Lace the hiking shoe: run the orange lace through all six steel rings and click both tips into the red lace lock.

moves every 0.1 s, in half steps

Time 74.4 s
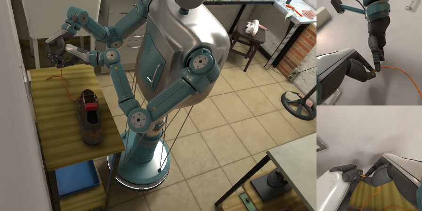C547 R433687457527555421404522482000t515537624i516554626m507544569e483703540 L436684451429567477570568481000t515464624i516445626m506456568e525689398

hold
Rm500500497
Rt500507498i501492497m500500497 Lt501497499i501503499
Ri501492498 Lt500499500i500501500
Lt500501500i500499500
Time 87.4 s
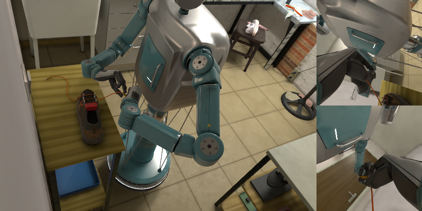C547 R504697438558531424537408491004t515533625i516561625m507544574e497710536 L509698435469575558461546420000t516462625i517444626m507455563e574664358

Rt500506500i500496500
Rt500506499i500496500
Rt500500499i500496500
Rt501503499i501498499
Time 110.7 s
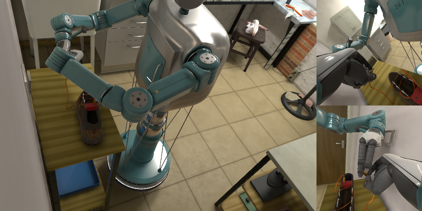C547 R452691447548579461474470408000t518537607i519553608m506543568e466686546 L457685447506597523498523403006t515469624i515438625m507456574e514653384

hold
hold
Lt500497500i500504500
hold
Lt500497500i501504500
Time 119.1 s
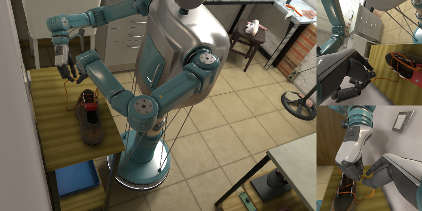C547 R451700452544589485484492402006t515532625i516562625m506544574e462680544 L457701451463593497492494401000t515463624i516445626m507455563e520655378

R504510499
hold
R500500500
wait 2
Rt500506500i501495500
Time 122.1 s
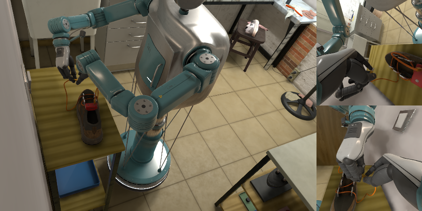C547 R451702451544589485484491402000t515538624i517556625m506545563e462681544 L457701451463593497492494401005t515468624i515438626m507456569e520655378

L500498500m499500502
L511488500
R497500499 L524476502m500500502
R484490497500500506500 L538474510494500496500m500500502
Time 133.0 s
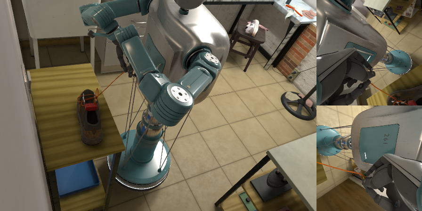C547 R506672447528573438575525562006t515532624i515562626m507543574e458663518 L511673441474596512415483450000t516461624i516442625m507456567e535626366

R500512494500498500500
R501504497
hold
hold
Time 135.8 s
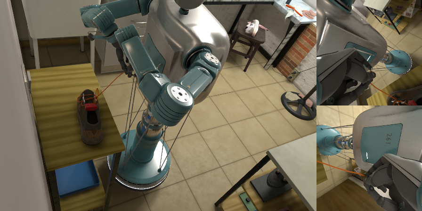C547 R506673447528573438574525563000t515537625i516554626m507544563e458663517 L511673441474596512415483450003t516465624i516439625m507457569e535626366

Lt500503500m500501504
L502496499
L507490495m499500502
R498504501504504494500 L510484492m499500502
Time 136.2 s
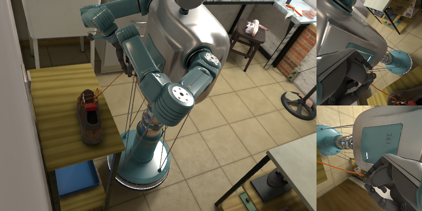C547 R506673447529573438574524563000t515537625i516554626m507544563e458663517 L512671441474596512415483450004t515467624i516438625m506457572e536626365

R495512504512508485500 L511480490m500499502
R492520507518512479500 L507478489498498501500
R490524508523514475500 L496478489496496501500m500499501
R492524507524514472500 L481482490494490500500
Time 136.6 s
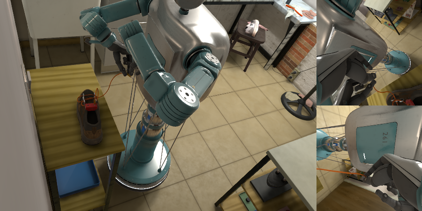C547 R505677448534575444581507558000t515537625i516554626m507544563e459668519 L512668439473596510416482449005t515467624i516438625m507457574e538624365

R492524507524514472500 L469486490492486501500
R492524507522514473500 L459488491492484501500
R490522508522514473500e504520518 L452488492490482502500
R492522507524514472500 L451490494488482502500
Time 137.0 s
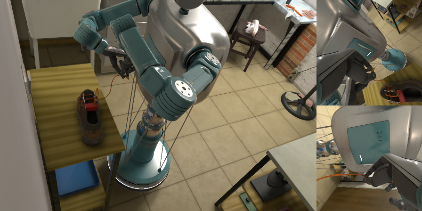C547 R503682450546576454585478547000t515537625i516554626m507544563e460673522 L503664436472596500423477440005t515467624i516438625m506456574e535622367

R492522507525516474500 L451492494488480502500e480478520
R491522505525516474500 L451494494490480502500e481478519
R491520505522514473500 L450494492490482502500
R492520507522514473500 L449494493489482504500
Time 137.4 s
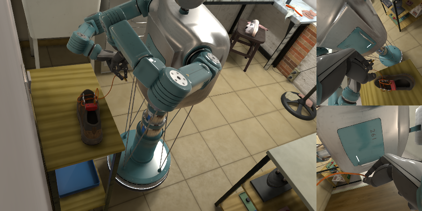C547 R502687452556573461583454532000t515537625i516554626m507544563e462678526 L493663434472595488432472432005t515467624i516438625m506456574e531618371

R492522507524514472500 L449496495488482502500
R492522507524514472500 L450496497490482502500
R492522507522514473500 L451498494490480502500
R492520507522514473500 L451500494490480502500
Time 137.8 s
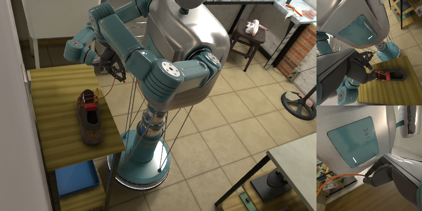C547 R501691454567567467574434515000t515537625i516554626m507544563e465684529 L482662433473594477442466426005t515467624i516438625m506456574e526616376

R492522507525514474500 L454500495490480502500e480486526
R492522507525516474500 L454504497490482502500e480488526
R492522507522516473500 L456506497492480501500e479494525
R492522507522516473500 L459510498492480501500e479496525
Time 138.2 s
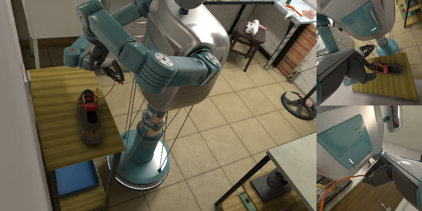C547 R500695455575558470560420495000t515537625i516554626m507544563e468689533 L473663432477592468453461421005t515467624i516438625m506456574e521614382

R492524507523516475500 L461512497492480501500
R493524509525516476500 L463516498494480500500
R491524510525518476500e512514534 L466518500496480499500
R489524510523520477500e512512538 L468522499496480499500
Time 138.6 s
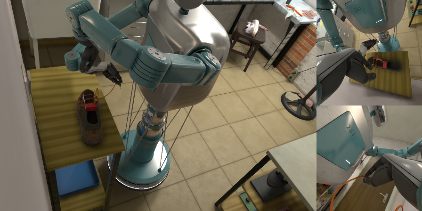C547 R498700457581549469543413474000t515537625i516554626m507544563e471693539 L466667431483590461465457417005t515467624i516438625m506456574e517614386

R490526512524522479500 L470524500496478499500
R490528512525522480500 L473526501496478499500
R486526514524524485500 L475528502497480497500
R484524514523526494500e519510553 L479532501497480497500
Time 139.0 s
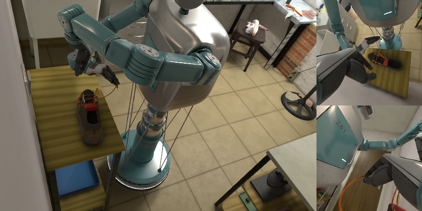C547 R495705460582545464525416453000t515537625i516554626m507544563e474695548 L460672431491589456477455413005t515467624i516438625m506456574e513617391

R482522515521528505500e516504556 L482534502499478498500
R483514511515526518500 L484536504499478498500
R484506508510520528500 L486538503501480497500
R487500505506514534500 L488540502501480497500
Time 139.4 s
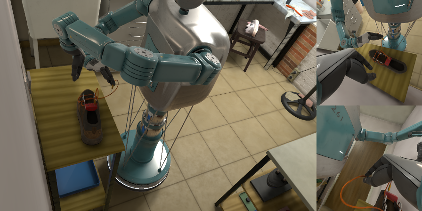C547 R492708461570557457526424441000t515537625i516554626m507544563e476694559 L458679432499589455489455411005t515467624i516438625m506456574e510621393

R489496504501510538500 L491544503501478497500e493516505
R490494502499508539500 L493544505501478497500
R492494501499506539500 L495544504503480497500
R494492500499506539500 L497546503503480497500
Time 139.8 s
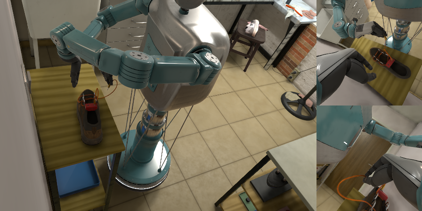C547 R489708462546576453544435438000t515537625i516554626m507544563e473688565 L456689433509590457503457410005t515467624i516438625m506456574e508625394

R491492499499506539500 L497546503503480497500
R489494500499506539500 L497546503503480497500
R489496498499504539500 L495546504503480497500
R483496495499504539500 L495546504503478497500e493522505
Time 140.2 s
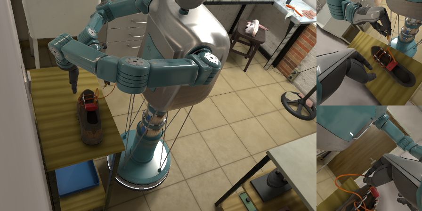C547 R485707461521585451558449436000t515537625i516554626m507544563e470683568 L456699434518590461515458410005t515467624i516438625m506456574e507631394

R478498493501506538500 L495546504503480497500e492520507
R462504484503506526500 L497542503503482497500
R440514470507504508500e479492465 L497538503501482497500
R436522459508502493500e480500445 L496532501501484497500
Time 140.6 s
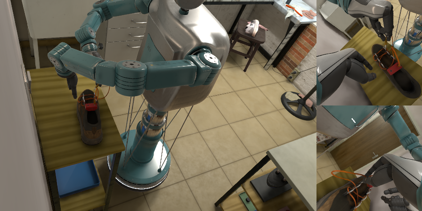C547 R475709457507588454562460433000t515537625i516554626m507544563e466680565 L455708435525590465527459413005t515467624i516438625m506456574e506635395

R451524452507502485500 L496528501501488497500
R474520456504500488500 L499522503502492499500
R496514465 L501516502502494499500
R505508479
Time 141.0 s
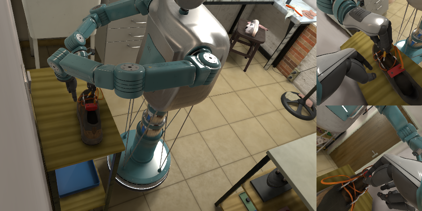C547 R471713449514589456559457432000t515537625i516554626m507544563e464682554 L455712435528590468531460414005t515467624i516438625m506456574e506638395

L500504500500498500500
hold
hold
hold
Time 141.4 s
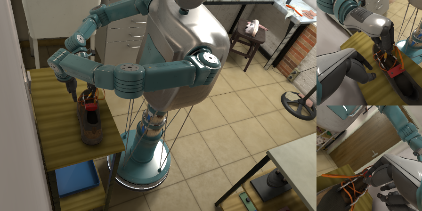C547 R471713448513589456559458432000t515537625i516554626m507544563e464682553 L455712435528590468532459414005t515467624i516438625m506456574e506639395

hold
hold
hold
hold
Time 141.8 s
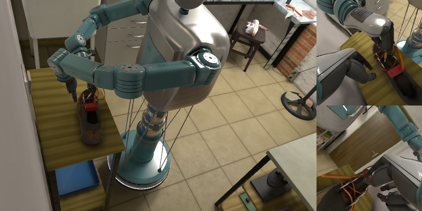C547 R471713448513589456559458432000t515537625i516554626m507544563e464682553 L455712435528590468532460414005t515467624i516438625m506456574e506639395

hold
hold
Le501510497
Le504530492
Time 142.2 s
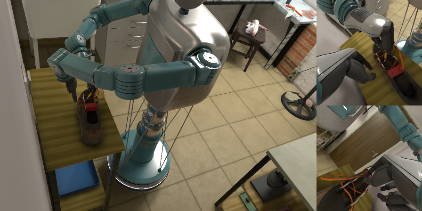C547 R471713448513589456559458432000t515537625i516554626m507544563e464682553 L455712435528590468532460414005t515467624i516438625m506456574e506639395

L500500500e507546489
Le507552491
Le507550495
Le506550500
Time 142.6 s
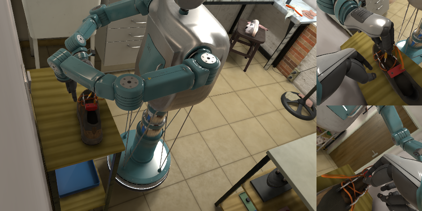C547 R471713448513589456559458432000t515537625i516554626m507544563e464683553 L455712435528590468532460414005t515467624i516438625m506456574e507649393

Le506552504
Le507552508
Le507550512
Le507540512
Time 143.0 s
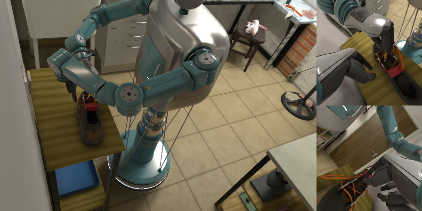C547 R471713448513589456559458432000t515537625i516554626m507544563e464682553 L455712435528590468532460414005t515467624i516438625m506456574e508660395

hold
hold
hold
hold
R500508494500510500500 L501500504498498501500
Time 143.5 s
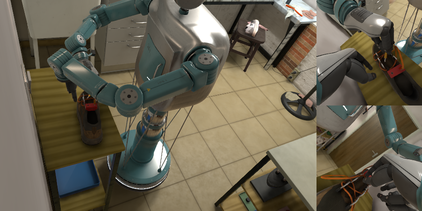C547 R471713448513589456559458431000t515537625i516554626m507544563e464682553 L455712435528590468532459414005t515467624i516438625m506456574e509662396

R498516490501522502500 L505502509499496503500
R500518487499526504500 L510504511498494505500
R500516487498526505500 L512506510496492506500
R500514487498526505500 L512510510496492506500
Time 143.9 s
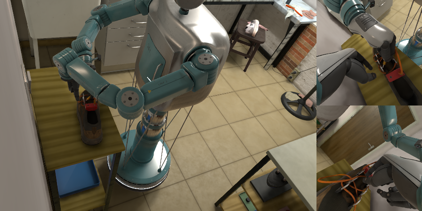C547 R471716446504589454548458423000t514537625i516554626m507544563e466684555 L457713437527590467536459416005t515467624i516438625m506456574e510663394

R500510489496526508500 L513512508497494503500
R502506489495526510500 L512512504
R502504489495524508500 L511512500500498500500
R502504487496524508500 L508510499
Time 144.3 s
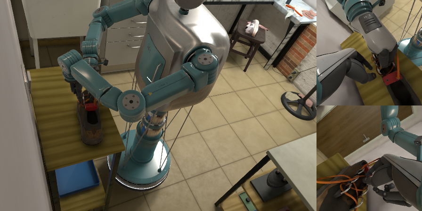C547 R470718443489587452534458416000t514537625i516554626m507544563e468686557 L460716438527590466539458418005t515467624i516438625m506456574e512665393

R500504487497526510500 L508510497
R498504488497526510500 L508510497
R494504489497526510500 L510512498
R491502488498524507500 L510512498
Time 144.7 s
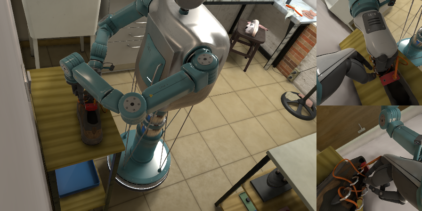C547 R470719441476585454523459412000t514537625i516554626m507544563e476695555 L461717438527590467540458418005t515467624i516438625m506456574e513667391

R488502490498522507500 L508512497
R491500493 L506508498
L504504499
R498500501500502500500
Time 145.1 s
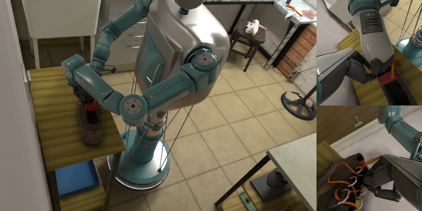C547 R468719439469584456515458410000t514537625i516554626m507544563e480700553 L462719437527590467540458418005t515467624i516438625m506456574e514668391

Lt500501501
R500500500500500500500
hold
hold
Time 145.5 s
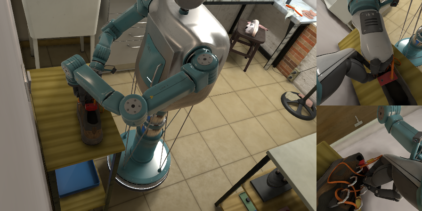C547 R468719439469584456515458410000t514537625i516554626m507544563e481700553 L462719437527590467540458418006t515468625i516438625m506456574e514668391

hold
hold
hold
hold
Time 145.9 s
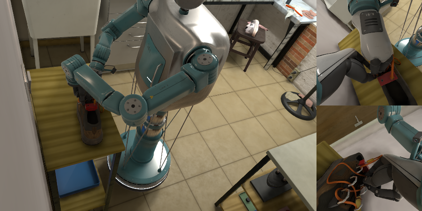C547 R468719439469584456515458410000t514537625i516554626m507544563e481700553 L462719437527590467540458418006t515468625i516438625m506456574e514668391

hold
hold
Lt500494500i500504500
hold
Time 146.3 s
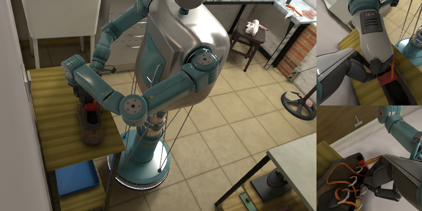C547 R468719439469584456515458410000t514537625i516554626m507544563e481700553 L462719437527590467540458418003t515466625i516440625m506456574e514668391

Lt500498499i500505500
Lt500500499i500505500
Li500505500
Lt500495499i500503499
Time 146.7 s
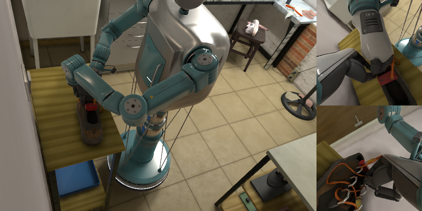C547 R468719439469584456515458410000t514537625i516554626m507544563e481700553 L462719437527590467540458418001t515466624i516444626m506456574e514668391

Lt501491498i501506497m500500497
Lt501492498i501504497
Li501505498m500500497
Lm500500497
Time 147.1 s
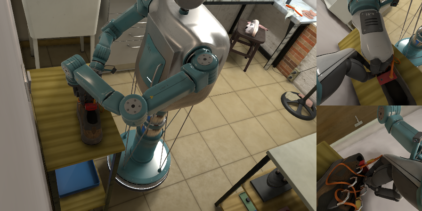C547 R468719439469584456515458410000t514537625i516554626m507544563e481700553 L462719437527590467540458418000t515463624i516444625m506456571e514668391

Lt500497499i500503499m500500497
Lm500500497
hold
Lt501496499i501504499
hold
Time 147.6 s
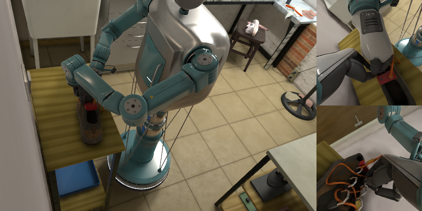C547 R468719439469584456515458410000t514537625i516554626m507544563e481700553 L462719437527590467540458418000t515464624i516444625m506456568e514668391

Lt501495499i501505499
Lm500500499
hold
hold
hold
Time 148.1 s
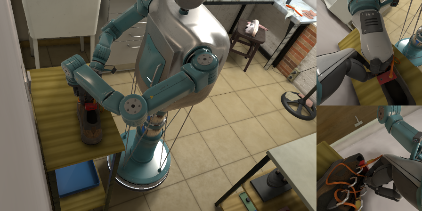C547 R468719439469584456515458410000t514537625i516554626m507544563e481700553 L462719437527590467540458418000t515463624i516444626m506456567e514668391

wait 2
R499502498t502512496i502489496m500500501 L500502500
Rt502505498i501496498m500501504
Rt501498499i499505499m500499509
R500498500500498500500t501495500i499507500m500500506 L500500500500498500500
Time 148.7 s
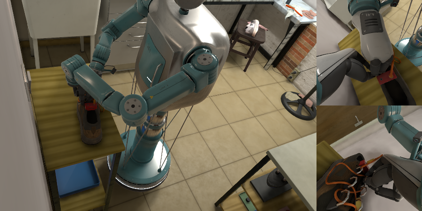C547 R468719439469584456515458410000t515536624i516556625m507544567e481700553 L462719437527590467540458418000t515463624i516444626m506456567e514668391

R501492504t500495500i499507500 L498502494499486503500
R503486509m499500502 L493504488499474503500
R505476513i500502500m499500502 L492504484500466500500
R503470514499502496500m500500502 L493502486500462500500
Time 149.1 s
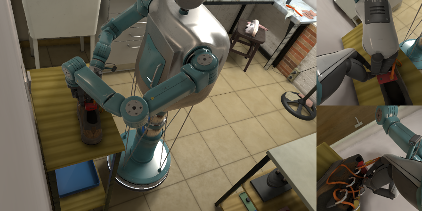C547 R468717440470584456515458410007t515532624i515562625m506544571e480699554 L462720436530591470550458424000t515463624i516444626m506456567e515668389

R496470508498504490500m500500502 L492500484500462500500
R493474498496506484500i500499500 L489500481499462503500
R488478491495506481500 L484498472496464506500
R488482490494506479500m500499501 L476494464493468509500
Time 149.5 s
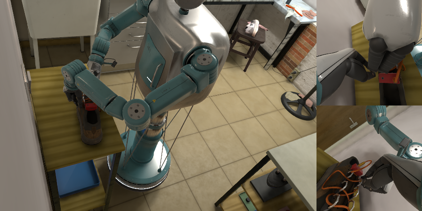C547 R468711441475586455509456411007t515531624i516562625m506544574e478698554 L460720432536591478569458441000t515463624i516444626m506456567e517669387

R490486489494508479500 L467482456485478516500
R489488487494508479500 L466472453480486520500
R489490487494506479500 L476466458488480515500
R486490486495506481500 L490468461504470505500
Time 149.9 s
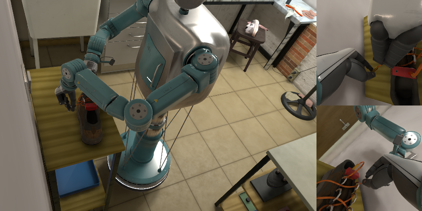C547 R465708438488587452496451413006t515531624i516561625m506543575e478698551 L453715422530592475583462459000t515463624i516444626m506456567e518666384

R486490486495508481500 L498472465512466498500
R488490485494508479500 L502478470515466495500
R488488485494506479500 L506480475517466494500
R488488485495506481500 L507482478518466496500
